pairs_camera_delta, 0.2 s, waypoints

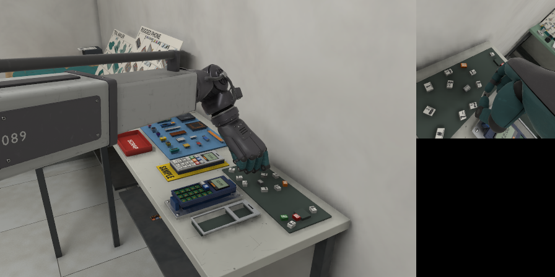R 96 78 834, 2 82 57, 74 37 -56, 0, tips 18 35 105, 19 59 104, 7 32 75, -9 29 68, -17 31 59. Base. Camera 479, 1 -90 -43

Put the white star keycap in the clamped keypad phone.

position x=-46 y=+3 z=-17 rotation rx=-0.5 ry=+3.7 rz=+3.9 thumb thumb_x=+0 thumb_y=+0 thumb_z=-2 index index_x=+0 index_y=-2 index_z=-1 middle middle_x=+0 middle_y=+2 middle_z=+5 ring ring_x=+0 ring_y=+1 ring_z=+3 little little_x=+0 little_y=+1 little_z=+6 | base forward=+0 left=+0 turn_left=+0.0
